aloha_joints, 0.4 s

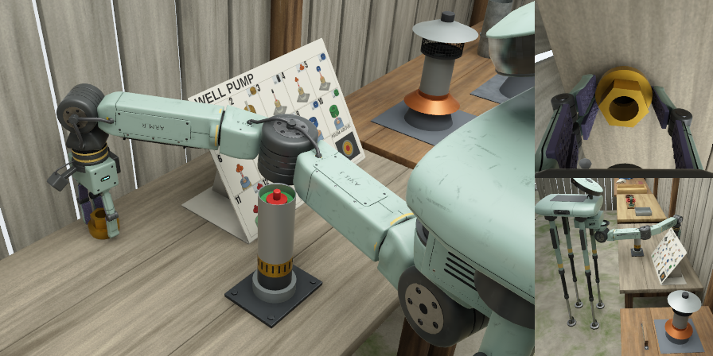R joints 9 97 -88 54 -86 96 -48, 861 204 27, 0 0 -100, -100 -5 0, 59. Torso joints 571. Base. Camera -32 554 740, 63 -54 -56, -65 -76 2
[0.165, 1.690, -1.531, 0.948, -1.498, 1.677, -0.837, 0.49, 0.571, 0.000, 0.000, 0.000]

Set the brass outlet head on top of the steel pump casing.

[0.188, 1.709, -1.519, 0.984, -1.486, 1.694, -0.841, 0.41, 0.571, 0.000, 0.000, 0.000]
